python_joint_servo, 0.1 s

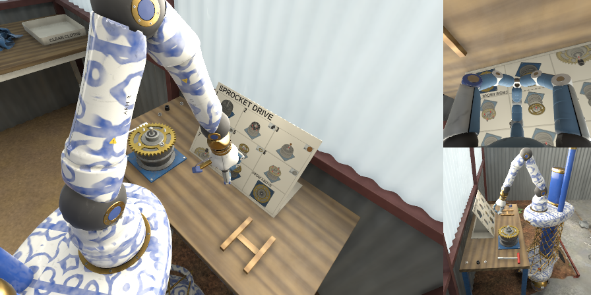R joints 23 21 -16 138 48 7 -94, 358 -233 112, 23 -19 -96, 96 19 19, 12, tips 0 -14 132, 12 7 132, -12 6 132. Torso joints 576. Base. Camera -161 -244 756, 69 5 -72, 15 -99 7
arm.servo_j([0.398, 0.369, -0.284, 2.407, 0.839, 0.121, -1.648])
arm.gripper.move(0.012)
arm.move_thumb(0.000, -0.014, 0.132)
arm.move_index(0.012, 0.007, 0.132)
arm.move_middle(-0.012, 0.006, 0.132)
torso.move(0.576)
base.move(0.000, 0.000, 0.000)

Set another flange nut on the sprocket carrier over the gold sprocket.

arm.servo_j([0.091, 0.319, -0.430, 2.427, 0.816, 0.187, -1.453])
arm.gripper.move(0.000)
arm.move_thumb(0.000, -0.012, 0.131)
arm.move_index(0.008, 0.005, 0.130)
arm.move_middle(-0.007, 0.004, 0.130)
